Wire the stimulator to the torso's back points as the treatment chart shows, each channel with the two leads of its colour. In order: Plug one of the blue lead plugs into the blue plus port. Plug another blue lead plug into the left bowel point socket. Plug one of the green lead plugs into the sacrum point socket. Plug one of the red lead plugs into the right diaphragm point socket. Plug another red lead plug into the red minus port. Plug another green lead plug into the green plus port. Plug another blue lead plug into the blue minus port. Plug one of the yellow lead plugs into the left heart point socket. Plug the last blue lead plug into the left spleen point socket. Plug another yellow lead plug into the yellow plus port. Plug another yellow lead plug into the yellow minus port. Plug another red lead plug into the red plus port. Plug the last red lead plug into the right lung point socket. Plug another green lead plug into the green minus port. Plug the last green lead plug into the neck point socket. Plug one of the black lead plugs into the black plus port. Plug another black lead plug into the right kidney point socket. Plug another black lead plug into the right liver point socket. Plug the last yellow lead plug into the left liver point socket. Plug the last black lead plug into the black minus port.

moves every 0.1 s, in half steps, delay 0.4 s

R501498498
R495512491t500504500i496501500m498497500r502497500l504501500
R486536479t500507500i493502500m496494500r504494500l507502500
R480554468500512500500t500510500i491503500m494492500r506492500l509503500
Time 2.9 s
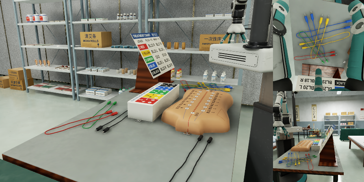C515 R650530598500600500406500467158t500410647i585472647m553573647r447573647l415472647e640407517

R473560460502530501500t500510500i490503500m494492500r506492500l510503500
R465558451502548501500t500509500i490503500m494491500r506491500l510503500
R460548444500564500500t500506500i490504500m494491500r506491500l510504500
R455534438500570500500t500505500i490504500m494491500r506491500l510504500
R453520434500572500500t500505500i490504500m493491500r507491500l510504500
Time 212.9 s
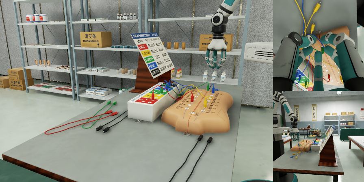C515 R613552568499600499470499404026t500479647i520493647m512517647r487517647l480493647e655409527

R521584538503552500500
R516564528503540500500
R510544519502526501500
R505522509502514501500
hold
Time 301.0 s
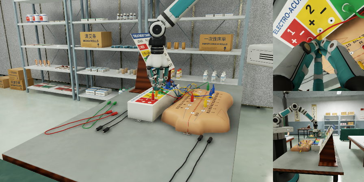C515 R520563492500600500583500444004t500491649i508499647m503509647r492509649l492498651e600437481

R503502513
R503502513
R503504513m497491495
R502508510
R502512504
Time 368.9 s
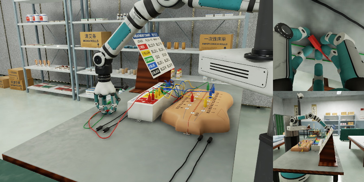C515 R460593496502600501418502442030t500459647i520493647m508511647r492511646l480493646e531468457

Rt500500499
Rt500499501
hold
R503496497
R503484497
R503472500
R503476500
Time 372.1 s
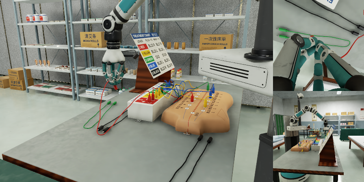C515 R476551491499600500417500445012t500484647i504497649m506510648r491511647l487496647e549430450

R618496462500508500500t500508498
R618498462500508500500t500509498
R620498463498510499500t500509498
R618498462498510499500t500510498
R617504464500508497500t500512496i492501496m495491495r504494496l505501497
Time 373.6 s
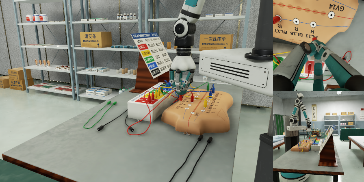C515 R545564470500600500406500467005t500493649i504501649m503511648r492509647l491498645e578409442

Rl506501497
hold
R508500496
R513500493
R518500491
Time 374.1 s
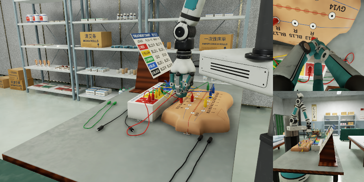C515 R545565470500600500406500467007t500491649i504501649m504512649r491510647l490498645e577409442

R519502492
R520506491
R519508490
R513506493
R508502496
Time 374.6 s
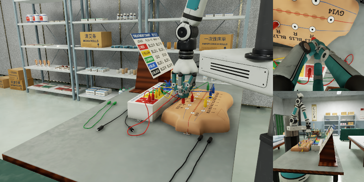C515 R548565468500600500406500467007t500491649i504501649m504512649r491510647l490498645e578409442

hold
hold
hold
hold
hold
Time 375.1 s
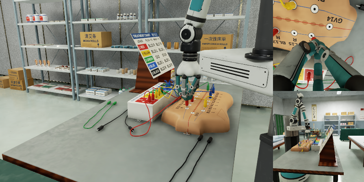C515 R551567467500600500406500467007t500491649i504501649m504512649r491510647l490498645e578409442

R502500501
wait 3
R503500500
R504502501
hold
R503502500
R500504500
R499506502
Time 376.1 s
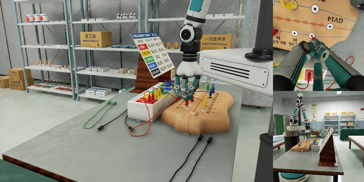C515 R551567467500600500406500467007t500491649i504501649m504512649r491510647l490498645e578409443

R502508501
R504508501
R506506505i488502494r508492494l507502496
R509504508t500513493i487502493m494485491r509490493l508502495
R510504510t500514492i485502492m493484490l509502495
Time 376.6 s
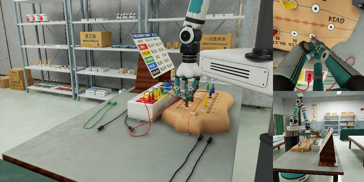C515 R550569468500600500406500467007t500491649i504501649m504512649r491510647l490498645e576410444

R510504510t500515492i483503491m492483490r510488492l510503495
R508502512t500516491i482504490m491482489r510488491l511503494
R510504510t500517491i481504489m491481488r511487490l512504493
R506508505t500517490i480504488m490480487r512486489l514504492
R503512503t500518489i478505487m490479486r513485488l515504491
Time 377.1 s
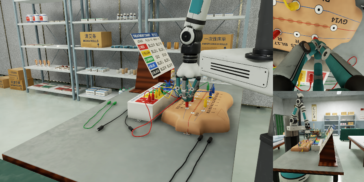C515 R552569470500600500406500467006t500491649i504501649m504512648r492509647l491497645e577410446

R503516500t500519489i477505486m489478485r513484488l516505490
R503516500t500519488i475505484m488477484r514483486l517505489
R503512500t500520487i474506483m488476482r515482485l518505488
Rt500521487i473506483m487476482l519505488
Rt500522486i472506481m487475480r516480483l520506486
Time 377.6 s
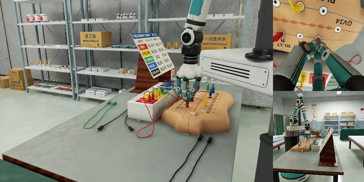C515 R552571471500600500406500467006t500492649i504501649m504512648r492509647l491498645e576412448

Ri471507480m486474480l521506486
Rt500523485i470507480m486473479r518479482l522506485
Rt500524484i470507478m485473478r518478480l522506484
R503508500t500520487i474506483m487476482r516481484l519505487
R503506500t500506493i494499495m496489491r508492492l506501495
R503504500t500491497i510494498m506502497r499504498l493497500
R503502500t500487499i514493497m509506499r497508500l489496502
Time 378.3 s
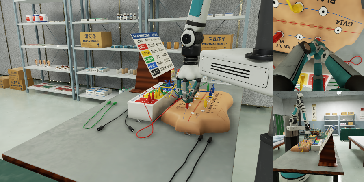C515 R552571471500600500406500467005t500492649i503502648m502511648r491509647l491498645e576412448

R502482501t500490499i519492497m508505500r496509501l488496503
R500454503i513495500r496508502
R500430503i506498501r498503501l497499501
R500418503
R499426504r500499500
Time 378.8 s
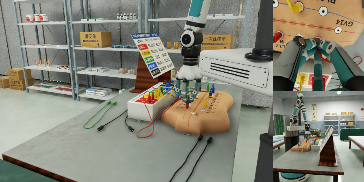C515 R552571471500600500406500467018t500482647i511497646m508514646r490513646l485495645e577411447

R499444502
R499466502
hold
R502498501
hold
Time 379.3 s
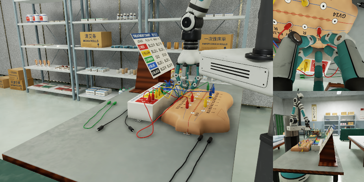C515 R552553472500600500406500467026t500479646i520493647m512517647r487517647l480493646e591403433

hold
B504497500
B513491500
B525482500
B536474500
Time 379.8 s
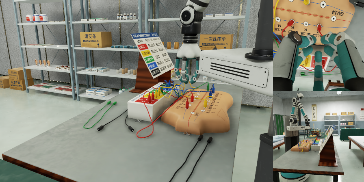C515 R551550472500600500406500467026t500479646i520493647m512517647r487517647l480493646e592403432

B542470500
B544469499
B540471499
B533477500
B522485500
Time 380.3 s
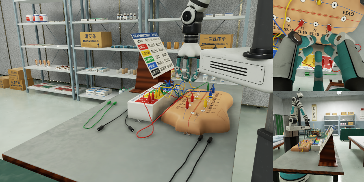C515 R556550487500600500406500467026t500479646i520493647m512517647r487517647l480493646e597403450

B510493500
hold
hold
hold
hold
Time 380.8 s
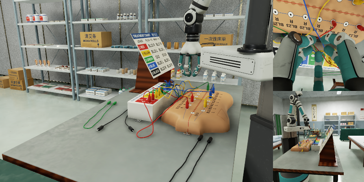C515 R562550508500600500406500467026t500479646i520493647m512517647r487517647l480493646e602403467

hold
hold
hold
R475498505
R444500511
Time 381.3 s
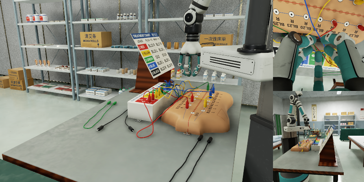C515 R562550507500600500406500467026t500479646i520493647m512517647r487517647l480493646e602403467

R419500517500492500500
R400500522500484500500
R387498524499476502500
R383498526500470503500
R382498525500468503500
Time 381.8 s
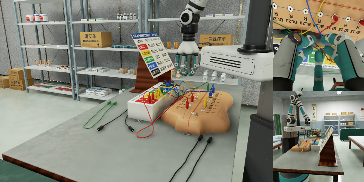C515 R551550510501600500406501465026t500479646i520493647m512517647r487517647l480493646e596405471

R382498525500470503500
R382498525502470501500
R382498525502468501500
R382504525499468502500
R383512523499470502500
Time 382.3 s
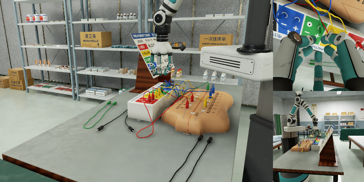C515 R521550516500600500418500443026t500479646i520493647m512517647r487517647l480493646e577414478

R393536521500470503500
R407562520500470503500
R425588516500470503500
R440600513500468503500
R454594509503470503500
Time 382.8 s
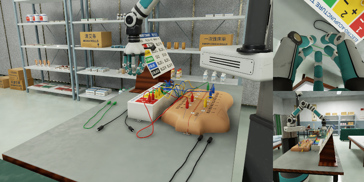C515 R488553523501600499438500422026t500479646i520493647m512517647r487517647l480493646e558432484

R464578507503472503500
R475558505500478503500
R483540505500486503500
R493520502
hold
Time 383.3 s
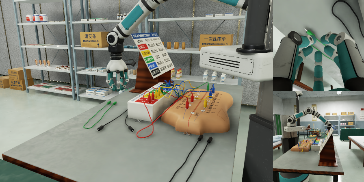C515 R468579527501600500465500406026t500479646i520493647m512517647r487517647l480493646e543458489

hold
hold
Rt500489500
Rt500487500
Rt500486500
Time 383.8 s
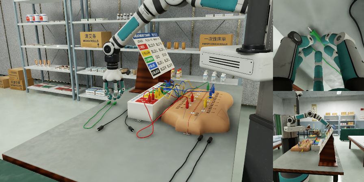C515 R466585528500600500471500404026t500479646i520493647m512517647r487517647l480493646e541464490

Rt500488500
hold
hold
hold
hold
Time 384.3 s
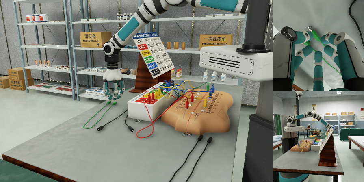C515 R466585528500600500471500404035t500465647i520493647m512517647r487517647l480493646e542464490

hold
hold
hold
R501496498
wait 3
R501516496503498500500
R499532494
R500534497503498500500
R501524498
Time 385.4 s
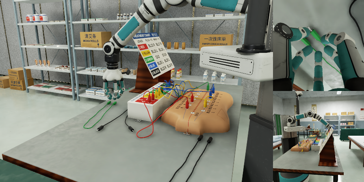C515 R466584528500600500471500404039t500459647i520493647m512517647r487517647l480493646e541464490

R504516498
R503510500
hold
hold
Rt500501500
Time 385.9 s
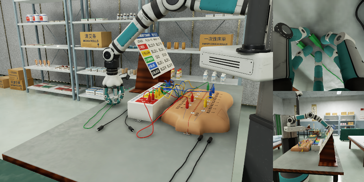C515 R465592527500600502473502404039t500459647i520493647m512517647r487517647l480493646e540469490

Rt500500501
Rt500500501m496495500r504494500
Rt500500499
Rm497495500
Rt500501498
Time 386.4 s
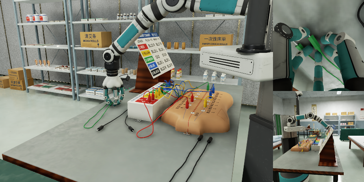C515 R465593528500600502473502404039t500459647i520493647m512517647r487517647l480493646e540470490

Rt500500499
Rt500500501
hold
hold
hold
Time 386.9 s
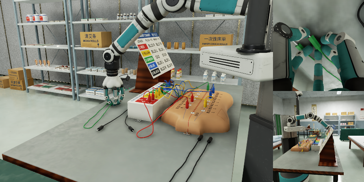C515 R465593527500600502473502404030t500460645i520493647m509512647r491511647l480493646e540470490

hold
R501482498
R501470498
R503476497
R504490498
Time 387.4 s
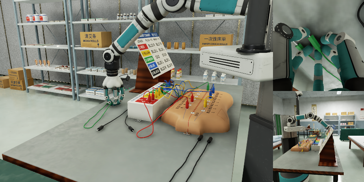C515 R465593528500600502473502404030t500460647i520493647m509511647r491511647l480493646e540470490

hold
hold
hold
hold
Rt500503500i498501500m498498500r502498500l502501500
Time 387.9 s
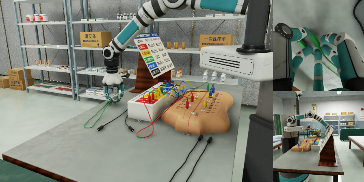C515 R465589527500600502473502404030t500460647i520493647m509511647r491511647l480493646e540467490

R501496498t500505500i495502500m496496500r504496500l504502500
Rt500505500m496495500
R503496500t500505500i495501500m496495499r504495499l505502500
Rt500505500i495501500m498499499r502499499l505501500
Rt500505500i495502500l505501500
Rt500505500i495502500l505502500
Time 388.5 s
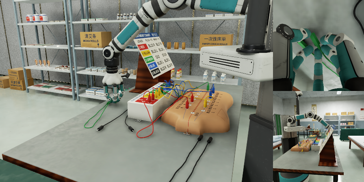C515 R465589527500600502473502404024t500464647i517495647m508509648r492509648l483495647e540467490

Rt500506500i494502500l506502500
Rt500506500i497501499l504502499
Rt500506500i499501499l501501499
Rt500506500
Rt500506500
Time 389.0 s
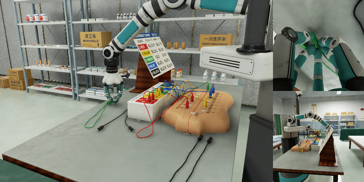C515 R465589528500600502473502404019t500471647i512496648m508509648r492509648l488496648e540467490

Rt500506500
Rt500506500
Rt500506497i489503494m492490494r508490494l511503494
R503498497t500506496i488504494l512504494
Rm492489494
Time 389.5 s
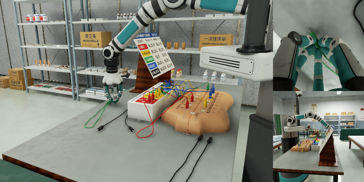C515 R465589528500600502473502404014t500480647i512496648m508510648r492510648l487496648e540467490

Rt500505498r508490494
R503496500
R503494500
R503492500
R503488500
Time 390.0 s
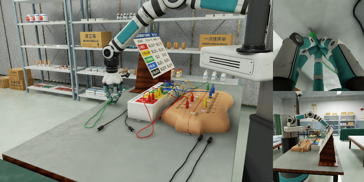C515 R465589527500600502473502404009t500484645i510496647m507509648r493509648l490496647e540467489

R503484500i490504495m492490493l509504495
R501478498t500504498i489505494m491490492r509490492l510505494
R504468498t500504498i488505493m490489492r509489492l511506494
R515456497497500500500t500505498i487506492m489488491r510488491l512506493
R525442497t500499502i500502500m497499499r503499499l499501500
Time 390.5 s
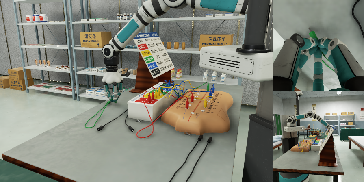C515 R465587528500600502473502404007t500486645i509496647m507507648r493507648l491495646e541465489

R535422498497500500500t500502502m498499499
R542406496497504500500t500503501r503499499l499501500
R548396495500518500500t500505500
R553396494500534500500t500504499i497502498m496495497r505496497l502502499
R566404495498548499500t500513492i481507487m485481486r515481485l518507488
